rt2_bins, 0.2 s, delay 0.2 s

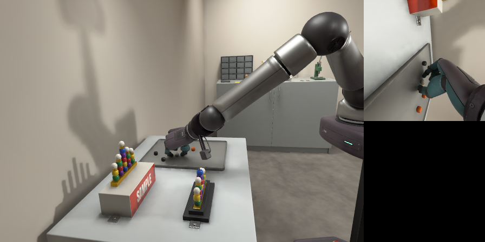R 686 -60 17, -1 -67 -74, 100 -2 0, 13, tips 15 27 124, 15 67 126, 6 44 74, -10 40 66, -22 39 60. Base. Camera 691 768 365, -3 -96 -26, -100 5 -5

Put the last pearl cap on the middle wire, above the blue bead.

0 128 128 128 128 128 128 252 128 131 128 129 124 128 128 128 128 128 128 128 128 128 128 128 128 128
